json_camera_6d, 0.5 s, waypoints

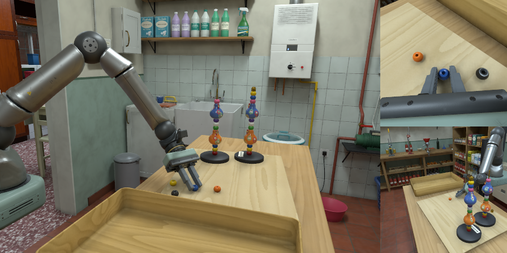R 13 186 875, 45 77 -45, -80 12 -59, 22. Camera 406, 2 -97 -22
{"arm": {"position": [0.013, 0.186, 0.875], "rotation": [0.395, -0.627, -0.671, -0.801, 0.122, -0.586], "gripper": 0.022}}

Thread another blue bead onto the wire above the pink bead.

{"arm": {"position": [0.022, 0.104, 0.889], "rotation": [0.439, -0.635, -0.636, -0.745, 0.138, -0.652], "gripper": 0.013}}
